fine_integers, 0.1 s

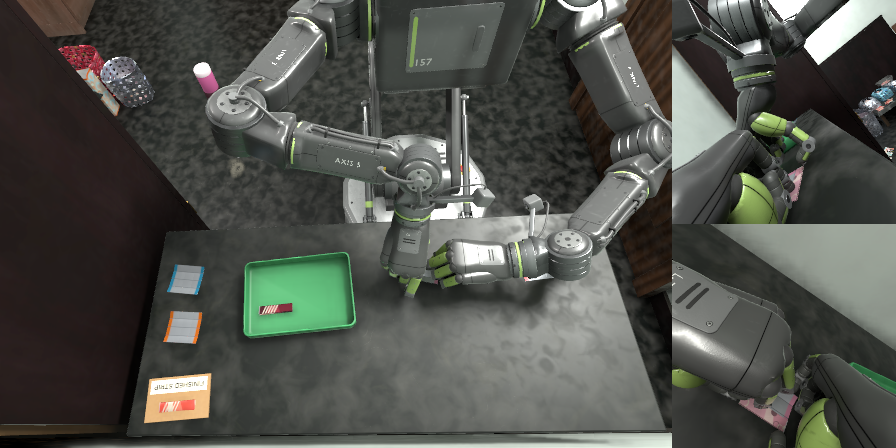R 486 -91 782, -13 4 -99, 97 -22 -13, 29, tips 16 16 107, 16 77 107, 6 44 74, -10 40 66, -21 39 60. L 490 -55 789, -2 -60 -80, 2 80 -60, 0, tips 21 -44 80, 17 -49 125, 6 -43 74, -10 -40 67, -22 -39 60. Base. Camera 754 -172 1512, -45 -8 -89, 0 100 -9
48595,-9075,78199,-23672,-18908,1188,2916,1600,1646,10685,1603,7746,10704,628,4379,7427,-965,4014,6618,-2100,3887,5956,48983,-5546,78910,-414,-29686,9932,0,2116,-4393,8026,1696,-4914,12495,589,-4346,7417,-987,-4002,6651,-2240,-3855,5976,0,0,0

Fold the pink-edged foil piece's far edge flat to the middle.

48477,-9050,78197,-23671,-18901,1186,2888,1642,1575,10699,1595,7729,10698,629,4380,7460,-968,4017,6634,-2071,3889,5957,48957,-5611,78320,-417,-29709,9824,0,2097,-4451,8017,1738,-4814,12458,587,-4347,7410,-989,-4002,6642,-2239,-3855,5968,5,-11,0
